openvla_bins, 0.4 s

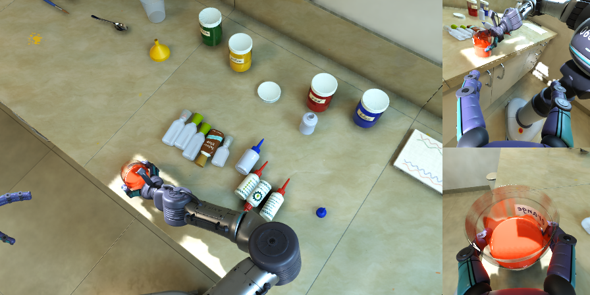R -200 67 858, -66 -30 69, 63 -72 29, 58, tips 0 -36 96, 8 32 97, -8 35 97. L -413 142 744, 96 18 23, -1 81 -58, 83, tips 0 50 96, 8 -49 97, -8 -49 97. Camera 840, -4 -41 -91

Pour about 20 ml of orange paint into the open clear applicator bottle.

128 128 128 128 128 128 0 128 159 116 128 103 121 128 101 122 128 128 128 128 128 128 255 128 128 128 128 128 128 128 128 128
